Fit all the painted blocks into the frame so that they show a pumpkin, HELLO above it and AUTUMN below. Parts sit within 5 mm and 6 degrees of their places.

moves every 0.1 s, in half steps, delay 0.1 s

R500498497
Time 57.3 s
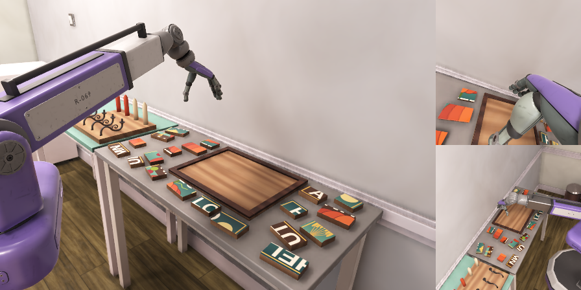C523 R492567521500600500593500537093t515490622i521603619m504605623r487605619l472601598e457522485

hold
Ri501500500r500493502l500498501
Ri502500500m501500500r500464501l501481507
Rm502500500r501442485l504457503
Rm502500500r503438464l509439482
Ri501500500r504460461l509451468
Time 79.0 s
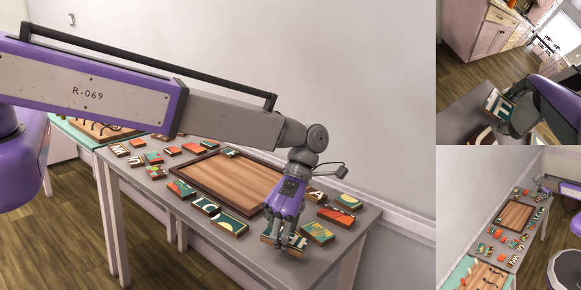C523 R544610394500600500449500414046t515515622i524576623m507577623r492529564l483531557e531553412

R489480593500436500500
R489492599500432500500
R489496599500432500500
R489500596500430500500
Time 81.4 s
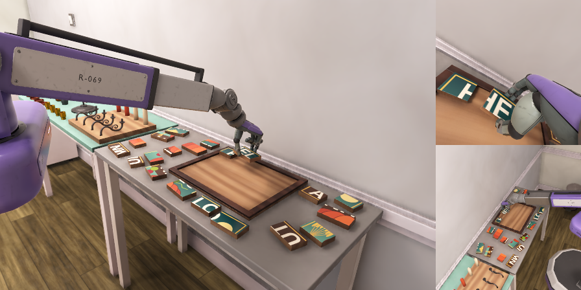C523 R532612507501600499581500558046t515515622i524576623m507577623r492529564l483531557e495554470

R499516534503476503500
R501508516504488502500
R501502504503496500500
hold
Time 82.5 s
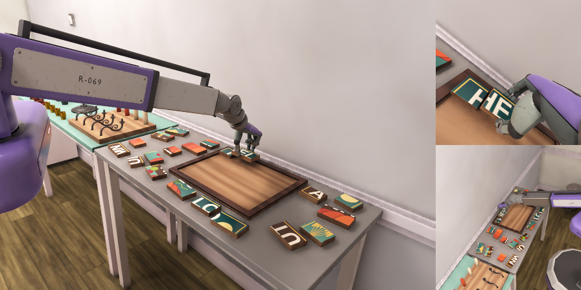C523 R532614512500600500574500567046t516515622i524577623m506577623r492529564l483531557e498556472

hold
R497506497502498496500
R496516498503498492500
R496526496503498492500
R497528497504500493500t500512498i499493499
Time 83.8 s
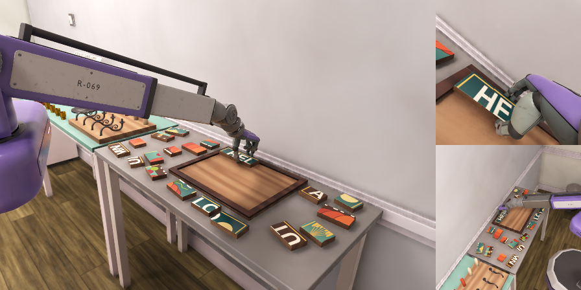C523 R532620513506600503573494568050t515513622i524578623m506578623r492529565l483531557e495563472

R497496497t500496500i500504500m500505500
R496494496t500497500
Rt500499500i500503500r500500503l500500502
R499496496t500501500r499501506l500500509
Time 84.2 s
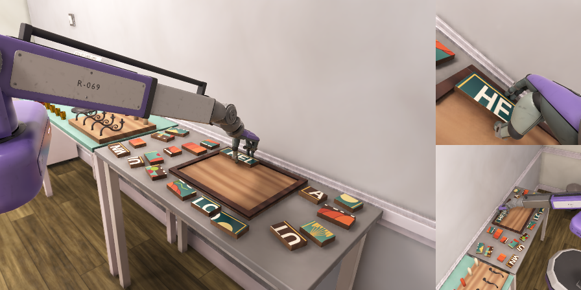C523 R531620513506600503573494568058t515510622i524582623m506583623r492528565l483531557e495563472

Rl500500506
Rt500501500l500501509
Rr500502505l500501506
R499490499t500501500l500501506
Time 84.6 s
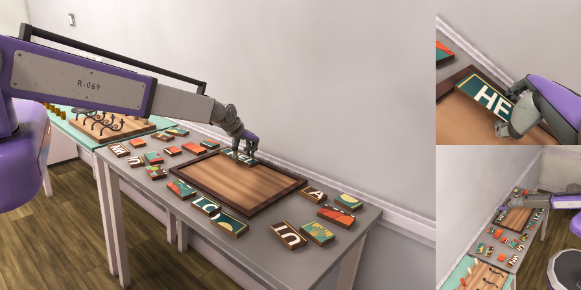C523 R531620512506600503573494568057t515511622i524583623m506583623r492530573l482531566e495563471

R499474499r500501503l500501505
R495460491500504500500r499500502l500501502
R491454479500510500500l500501502
R481456457500524500500t500497500i500503500m500503500r500500501
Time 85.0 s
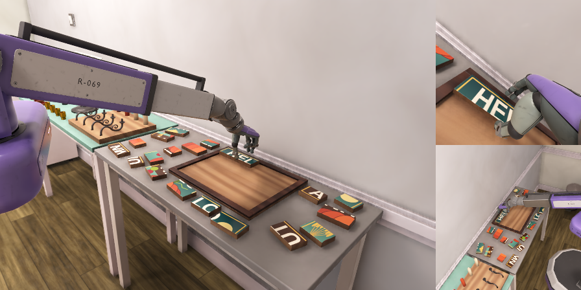C523 R530614511506600503575494566056t515512622i524583623m506583623r491531577l482532569e493558470

R469460433500540503500t500493500i500507500m500507500
R455470407500556503500t500490500i500509499m500510500
R447480387498568504500t500489500i500510499m500511500
R443490377497574503500t500493500
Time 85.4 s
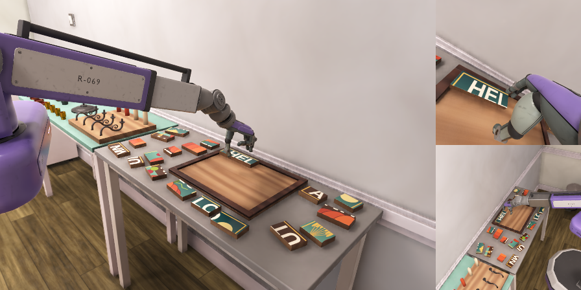C523 R523608495505600501592495538075t515502622i524592622m506593623r492531578l482532570e481552462

R443496374497576503500
R442498373500576503500
R442498373500576503500
R444502371498578504500
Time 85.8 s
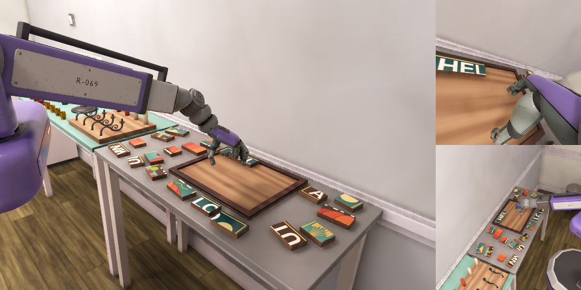C523 R512608471503600500599497488082t515499622i524596621m506597623r492531578l482532570e468550452

R444510371498578504500
R445520378500574503500
R449528388500566503500
R460530411498552504500
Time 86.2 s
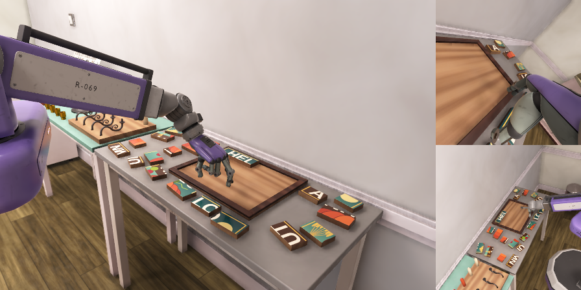C523 R502611448502600500582499443082t515499622i524596621m506597623r492531578l482532570e461551442

R473526437498538504500
R484518466499522501500
R492508483
R497502494
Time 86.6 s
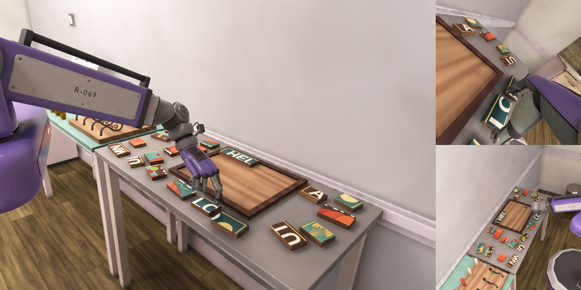C523 R498615440501600500571499429082t515499622i524596621m506597623r492531578l482532570e460554439

hold
hold
hold
R501512499
R501524499501500501500
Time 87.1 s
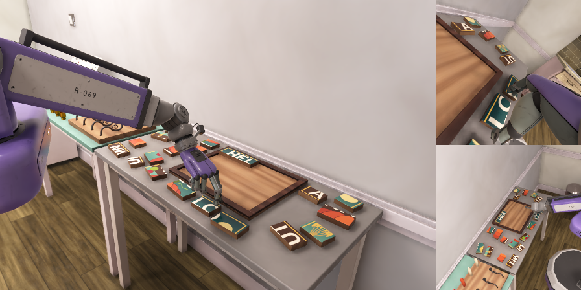C523 R498615440501600500571499430082t515499622i524596621m506597623r492531578l482532570e461555439

R501534499
R500532500t500502500i500498500m500498500
R499526499t500505500i500495501m500495500
R500516497i500497501
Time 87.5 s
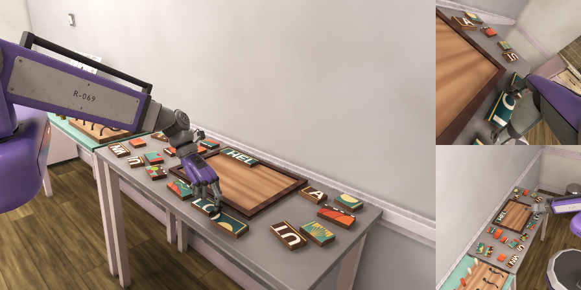C523 R498621440500600500571500430081t515500622i524595622m506596623r492531578l482532570e461560439

R500508497t500504500i500497501m500495500
Rt500503500i500495501m500495500
Rt500499500i500496501m500495500
Rt500502500i500499500m500499500r500500499
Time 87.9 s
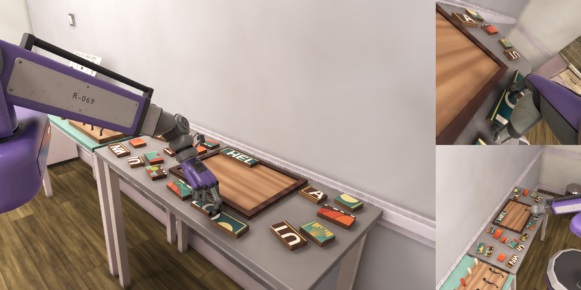C523 R498623440500600500571500430073t515503622i524591623m506591623r492531578l482532570e461561439

Rt500509500i500499500m500498500r500499497l501500498
Rt500515500i500497501m500496500r500499496l501499496
Rt500513500r500499496l502499496
Rt501514499i499492501m500492499r500499496l502499496
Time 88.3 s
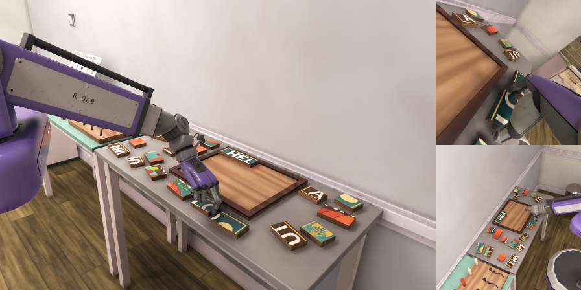C523 R498623440500600500571500430072t515504622i524592622m506591623r492530575l482531567e461561439

Rr500499496l502500496
Rr500499496l501499496
Rr500499496l501499496
Ri500493501r500499496l500499496
hold
R501500499t500513500m500492500r500499496
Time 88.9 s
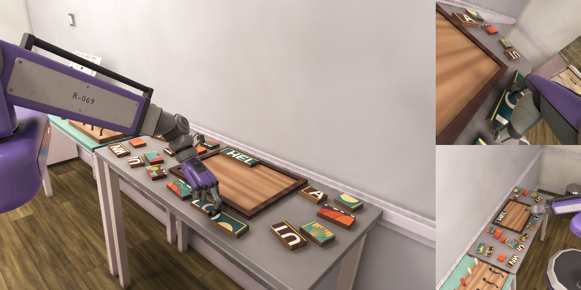C523 R498623440500600500571500430071t515504622i524591623m506590623r492528568l483530559e461561439

Rr500499496l500501498
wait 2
R500484500i499494501r500501497
R501468501
R508450509
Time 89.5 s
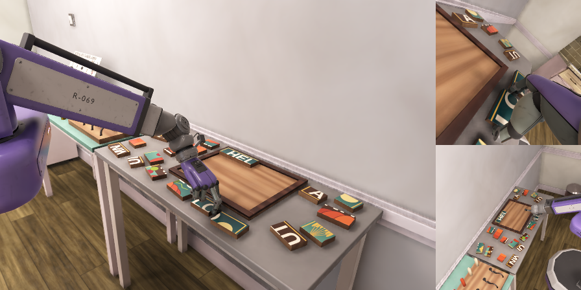C523 R498621440500600500571500429071t515504622i524590623m506590623r492528565l483531557e461559439

R518444516
R536446538
R554454556
R572468578500502500500
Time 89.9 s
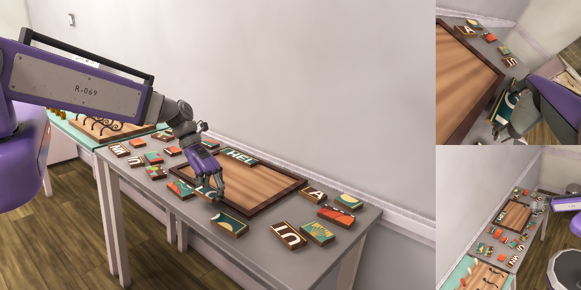C523 R502611445500600500571500430071t515504622i523590623m506589623r492529564l483531557e467551446

R580482587
R586492593
R586496593501502499500
R584498591
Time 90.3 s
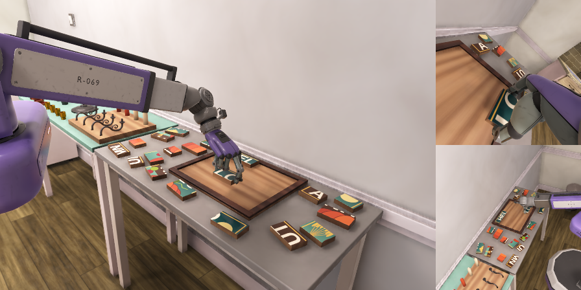C523 R518608462499600500570500429071t515504622i523590623m506589623r492529564l483531557e483550463

R584500591501502499500
R584506594
R581512591501502499500
R576520582501502499500
